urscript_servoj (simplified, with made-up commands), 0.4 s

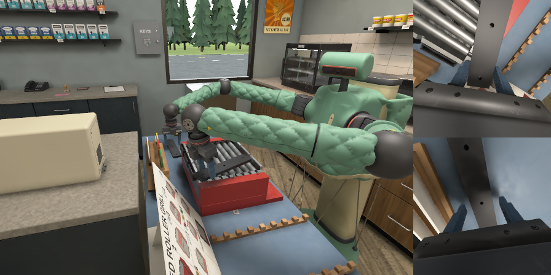R joints 103 47 -108 85 -81 81 -57, 891 -351 33, 0 1 -100, -100 -7 0, 70. L joints 109 41 -101 84 114 -99 64, 847 246 189, -20 -5 -98, -35 94 2, 49. Torso joints 488. Base. Camera 1038 898 613, -26 -88 -40, -96 28 0
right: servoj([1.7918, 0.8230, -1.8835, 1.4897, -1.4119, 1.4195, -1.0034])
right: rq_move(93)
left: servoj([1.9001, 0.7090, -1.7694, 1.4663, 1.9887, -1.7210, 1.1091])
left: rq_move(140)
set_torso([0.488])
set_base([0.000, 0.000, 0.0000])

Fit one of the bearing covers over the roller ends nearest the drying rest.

right: servoj([1.7916, 0.8225, -1.8836, 1.4889, -1.4118, 1.4198, -1.0038])
left: servoj([1.8934, 0.7435, -1.7483, 1.5254, 1.9514, -1.7822, 0.8262])
left: rq_move(164)
set_base([0.000, 0.000, 0.0001])
